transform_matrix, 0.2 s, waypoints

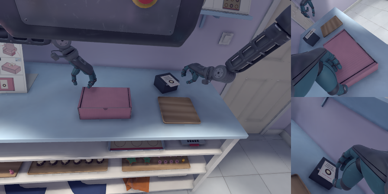R 307 -414 168, 41 13 -90, 85 32 43, 31, tips 15 24 124, 23 69 125, 6 70 125, -10 40 66. L 289 127 135, 2 20 -98, 2 98 20, 46, tips 15 -17 124, 21 -78 125, 4 -78 125, -12 -78 122. Base. Camera -376 -10 624, 74 -21 -64, -16 -98 13
right matrix: -0.342 0.847 0.407 0.307 0.939 0.318 0.129 -0.414 -0.020 0.427 -0.904 0.168; gripper: 0.031; thumb: 0.015 0.024 0.124; index: 0.023 0.069 0.125; middle: 0.006 0.070 0.125; ring: -0.010 0.040 0.066
left matrix: -1.000 0.018 0.015 0.289 0.021 0.979 0.201 0.127 -0.011 0.202 -0.979 0.135; gripper: 0.046; thumb: 0.015 -0.017 0.124; index: 0.021 -0.078 0.125; middle: 0.004 -0.078 0.125; ring: -0.012 -0.078 0.122
base: 0.000 0.000 0.000

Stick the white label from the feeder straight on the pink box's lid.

right matrix: -0.339 0.749 0.570 0.312 0.941 0.280 0.191 -0.412 -0.016 0.601 -0.799 0.140; gripper: 0.023; thumb: 0.016 0.031 0.123; index: 0.023 0.066 0.124; middle: 0.006 0.067 0.124; ring: -0.010 0.040 0.063
left matrix: -1.000 0.018 0.015 0.289 0.020 0.979 0.201 0.127 -0.011 0.202 -0.979 0.135; gripper: 0.047; thumb: 0.015 -0.016 0.124
